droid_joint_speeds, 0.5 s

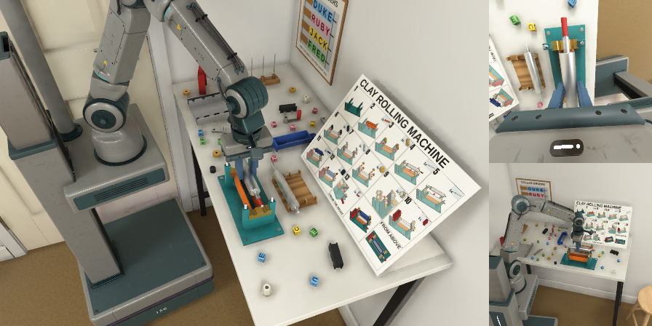R joints 22 22 -44 106 17 59 26, 309 -388 133, 0 0 -100, -99 14 0, 24. Torso joints 429. Camera 25 -932 796, 32 62 -72, 89 -46 0

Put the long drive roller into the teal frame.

[0.05, 0.06, 0.04, 0.13, 0.07, -0.17, -0.09, 1.00, 0.000]
